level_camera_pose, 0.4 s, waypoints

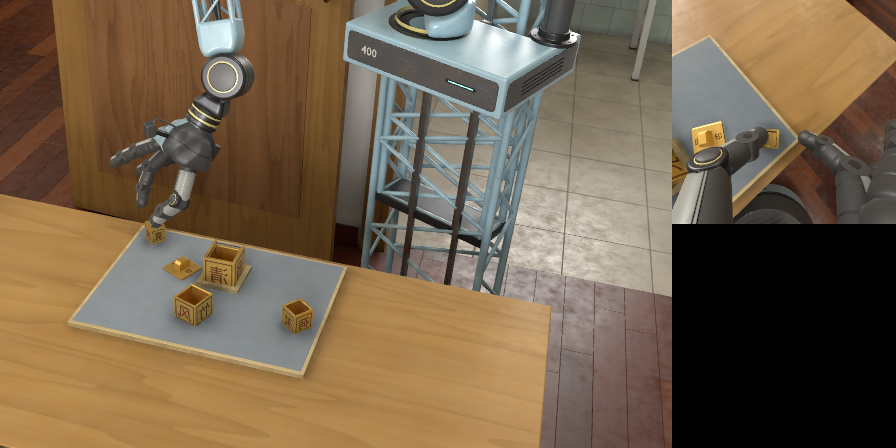R -272 932 1424, -47 84 -26, -54 -5 84, 39, tips 0 -33 177, 30 124 157, 0 29 178, -30 124 157. Camera 1005, 4 55 83, 100 -7 0
R432733606453584474446495584039t500500500i500500500m500500500r500500500

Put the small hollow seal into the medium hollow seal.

R435735602452584475446494584038t500501499i500499500
